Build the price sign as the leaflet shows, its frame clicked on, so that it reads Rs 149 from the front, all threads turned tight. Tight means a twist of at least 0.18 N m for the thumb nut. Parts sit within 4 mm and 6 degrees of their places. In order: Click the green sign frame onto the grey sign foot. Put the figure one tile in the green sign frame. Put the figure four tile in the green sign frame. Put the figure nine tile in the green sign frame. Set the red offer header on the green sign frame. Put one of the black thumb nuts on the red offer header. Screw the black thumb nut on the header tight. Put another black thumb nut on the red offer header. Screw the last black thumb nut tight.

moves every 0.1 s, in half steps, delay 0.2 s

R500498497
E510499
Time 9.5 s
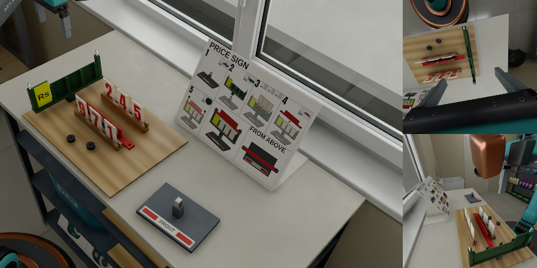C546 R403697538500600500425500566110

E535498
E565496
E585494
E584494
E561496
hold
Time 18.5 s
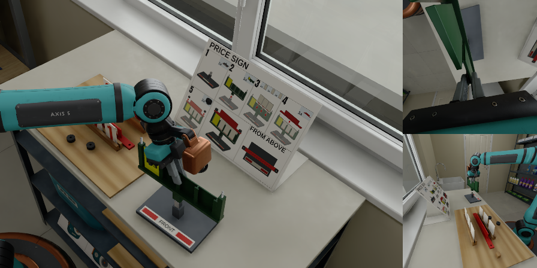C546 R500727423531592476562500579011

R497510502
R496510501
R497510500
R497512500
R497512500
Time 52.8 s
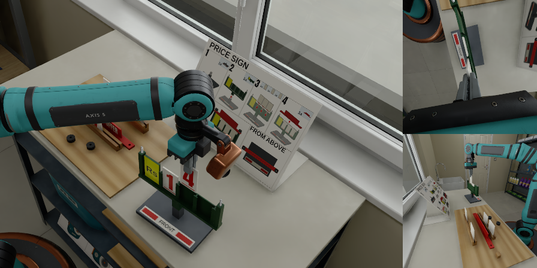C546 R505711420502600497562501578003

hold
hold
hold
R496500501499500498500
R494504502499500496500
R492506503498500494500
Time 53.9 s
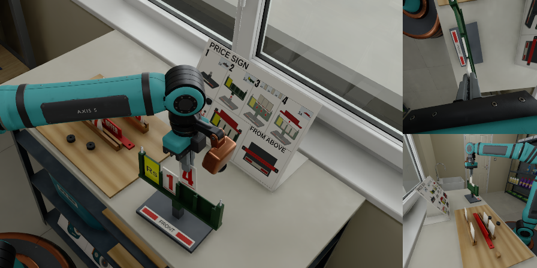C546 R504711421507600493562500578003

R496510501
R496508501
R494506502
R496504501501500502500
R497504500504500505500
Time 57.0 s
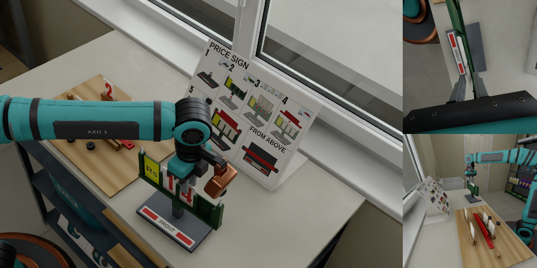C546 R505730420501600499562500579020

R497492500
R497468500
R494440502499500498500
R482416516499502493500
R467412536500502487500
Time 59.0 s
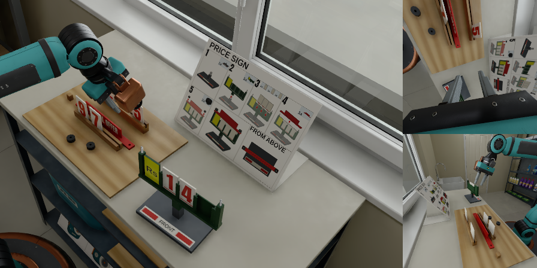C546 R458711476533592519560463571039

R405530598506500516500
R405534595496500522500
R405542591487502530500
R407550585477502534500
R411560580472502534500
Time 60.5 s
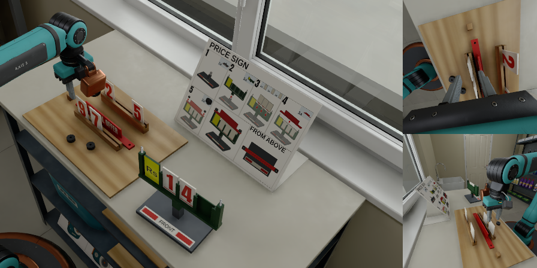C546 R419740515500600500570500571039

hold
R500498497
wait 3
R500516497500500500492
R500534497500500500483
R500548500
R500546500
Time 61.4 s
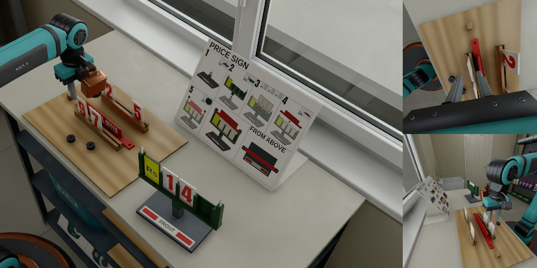C546 R419742515500600500570500571022

R500532500
hold
hold
R499498499500500500478
hold
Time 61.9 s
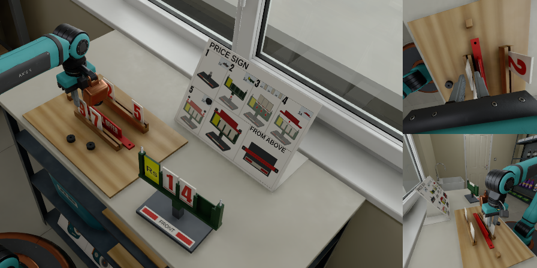C546 R420750515500600500570500571022

hold
hold
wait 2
R500472497
R500444497
R497420497
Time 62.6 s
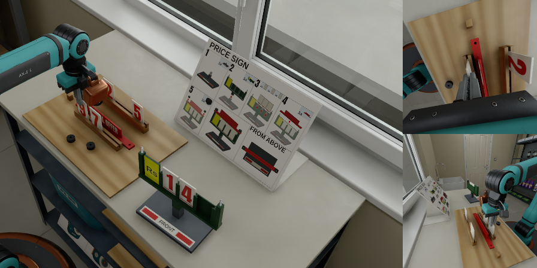C546 R419750515500600500570500572003

R499412499
R500408497501500499500
R507402493504500496500
R520394480510498490500
R537390466519498485500
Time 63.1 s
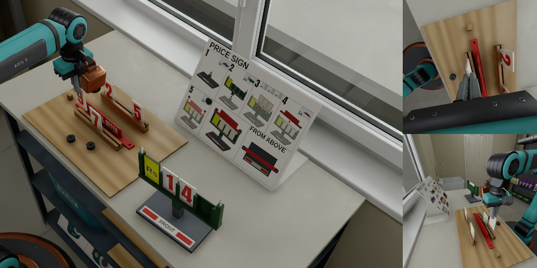C546 R420735515500600500570500571003

R556396449524498479500
R571406435527498474500
R581420423528498471500
R588432416525498468500
R590446409516500471500
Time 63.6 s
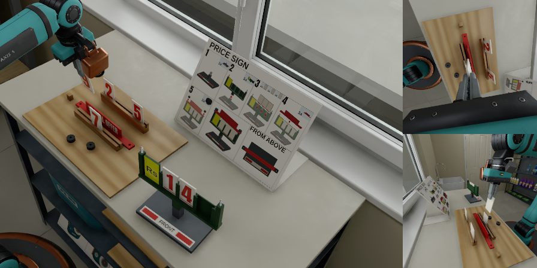C546 R428713507511598514568483571003

R592454406505500476500
R593464401497500481500
R594470398491500487500
R594476395489502491500
R594478395489502491500
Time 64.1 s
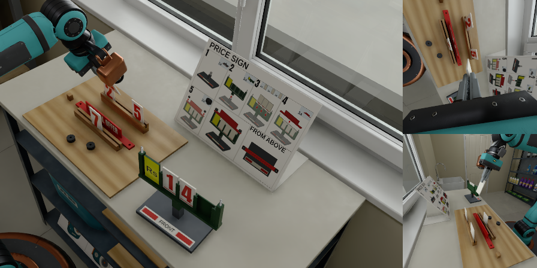C546 R448700488529593524562463569003

R594482395488500492500
R594488394487500490500
R595490395486500493500
R594492394486502493500
R594496393486502496500
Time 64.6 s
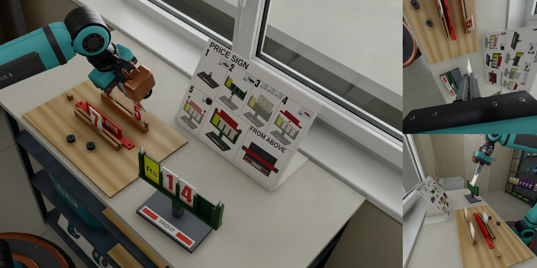C546 R469696466534592518559464572003

R593500392486502498500
R591504392483500508500
R588506392481500518500
R587510394480500526500
R587512394481500530500
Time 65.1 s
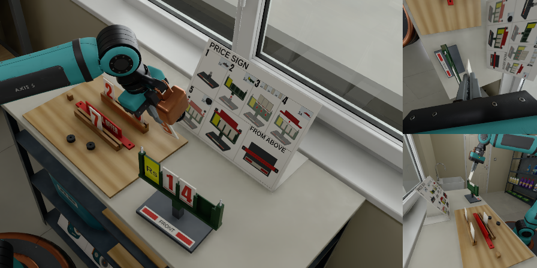C546 R489695443536593509559470575003

R585516395482500532500
R582522397485500530500
R569536414490498523500
R553548435493498516500
R528560462
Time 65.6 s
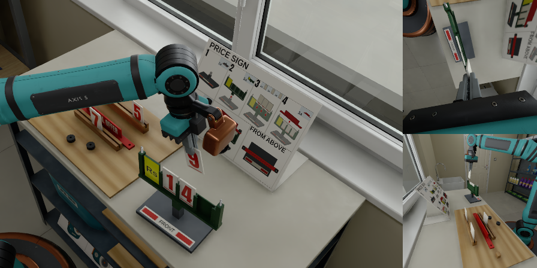C546 R508698420515599496562493578003

R511560481
R501542494
R497520500
hold
hold
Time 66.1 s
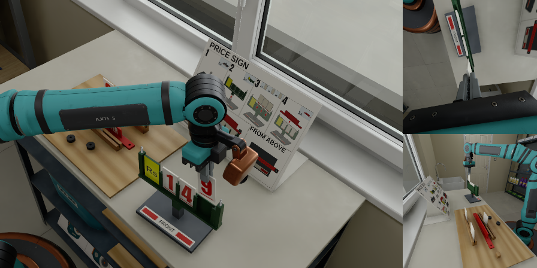C546 R515710412508599493562500578003

hold
hold
hold
hold
R496496501
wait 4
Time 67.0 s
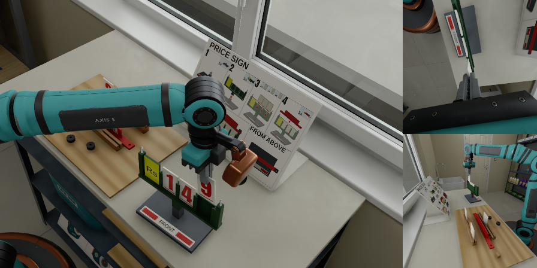C546 R515710412508599493562500578003

R498502501
R498506501499500498500
R497510500
R496510501
R496510501
R496510501
R496508501
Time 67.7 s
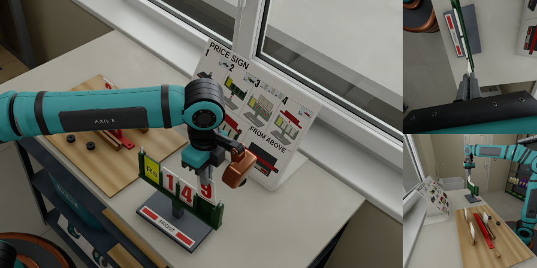C546 R515713412509599493562500578003

R496504501501500502500
R497504500504500505500
R500504497506500508500
R503506495507500509500
R503506495507500509500
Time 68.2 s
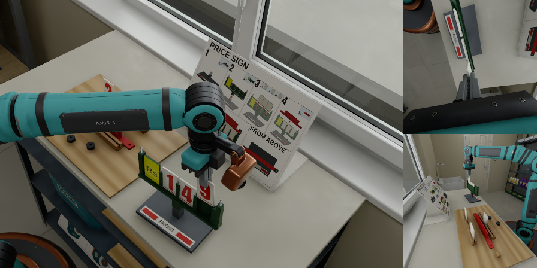C546 R515715412507600494562500578003

R503506495506500508500
R499502496505500506500
hold
R499498498
hold
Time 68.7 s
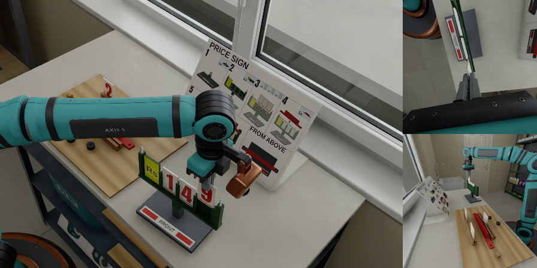C546 R516716411501600499562500578003

hold
R497522500
R496546501
R496560501
R497556500
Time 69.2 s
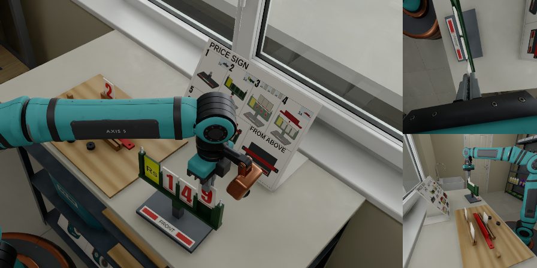C546 R516718411501600499562500578003

R497540500
R497528500502500499517
hold
hold
hold
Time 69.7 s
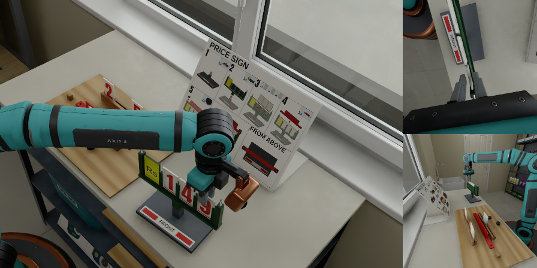C546 R516729411500600499562500578020

R497498500
hold
hold
R497468500
R494440505499500498500
R475424530499502488500
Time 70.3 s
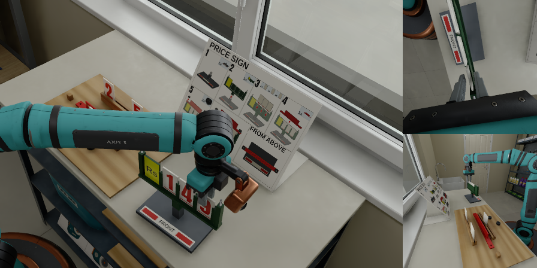C546 R516729411501600500562500578020

R455432559497502477500
R435450585500502464500
R427472597505502458500
R424490604511502456500
R421500606518502458497
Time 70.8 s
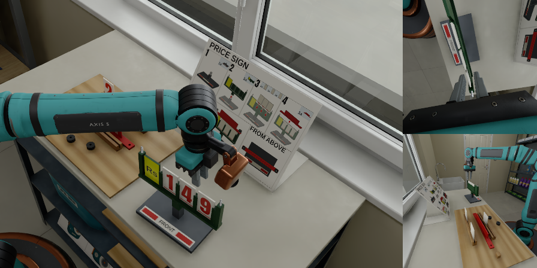C546 R510717419512599498562494578020

R418506609519500469500
R413512609519500482500
R412516609515500493500
R412520609514500499500
R411522607514500505500
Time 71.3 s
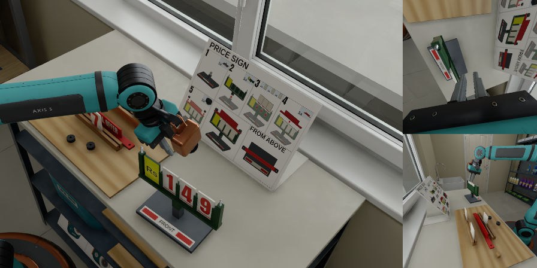C546 R493717442537592507559470575017

R410526609513500507500
R410528608513500507500
R409530607512500508500
R411530605512500508500
R411532606511500509500
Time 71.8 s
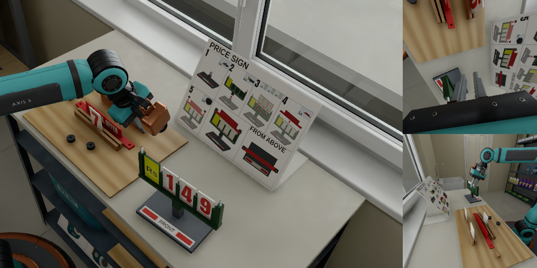C546 R475722466536592516560464572017

R413538601502500509500
R414540596491502511500
R419542587477504513500
R426542579465508512500
R432542571457508509500
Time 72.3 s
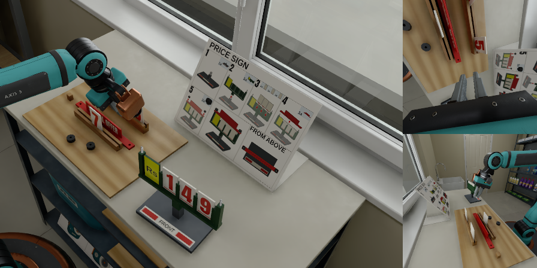C546 R456730489531593518562466570017

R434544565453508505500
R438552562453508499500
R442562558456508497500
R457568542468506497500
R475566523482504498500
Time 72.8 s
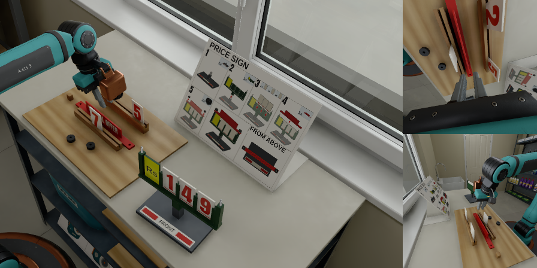C546 R441740504527595488568490573017

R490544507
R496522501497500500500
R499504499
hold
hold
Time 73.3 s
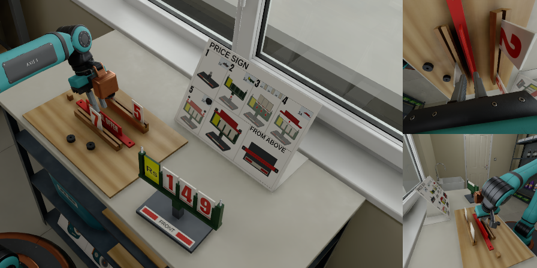C546 R435751510529592473570499572017

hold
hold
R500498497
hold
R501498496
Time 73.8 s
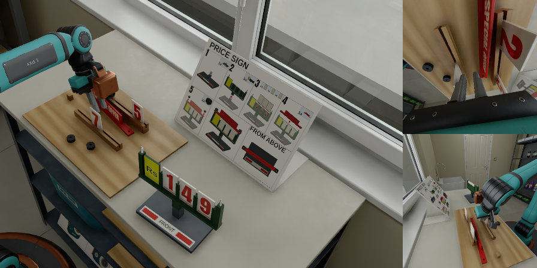C546 R435752510528592473570500572017

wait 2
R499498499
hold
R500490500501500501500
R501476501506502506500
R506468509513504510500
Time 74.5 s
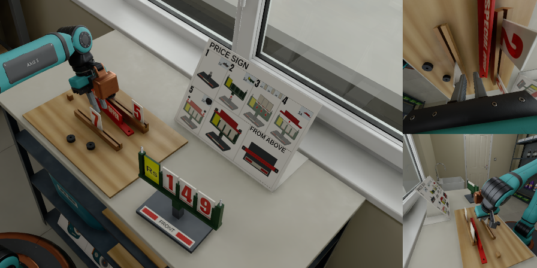C546 R436752510528592473570500572017

R514472517520506517500
R521484524525506523500
R526494531528508525500
R526502531529508525500
R523510531528510526500
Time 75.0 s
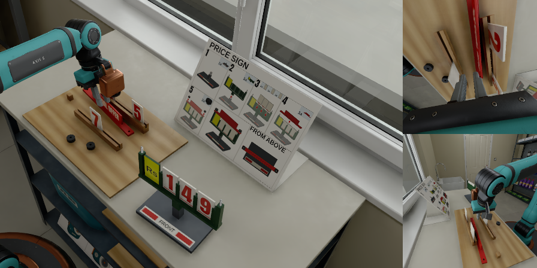C546 R438747513517597483572499569017

R518520522523508522500
R508532512516504515500
R502530504508502507500
R497520500
hold
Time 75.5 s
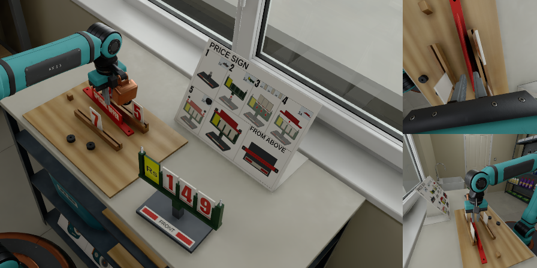C546 R442752519501600500576500565017

R498500499
hold
hold
R500510497
R500524497
R500534497
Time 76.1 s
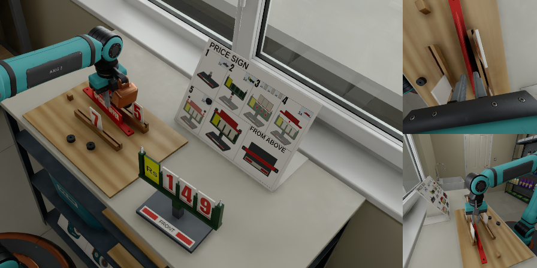C546 R442753519500600500576500565017

R498536499
R498534499
R498532499
R500522497
R500510497
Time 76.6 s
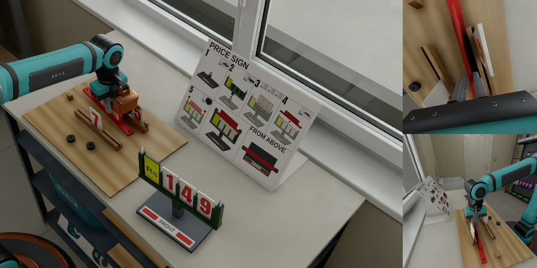C546 R442761519500600500576500565017

hold
R498498499502500501483
hold
hold
hold
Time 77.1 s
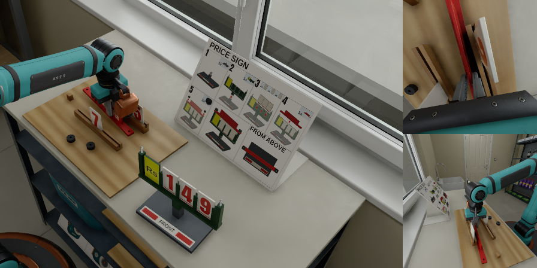C546 R442763519500600500576500565004

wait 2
R498472499
R498446499
R498422499
R498414499
R500412500
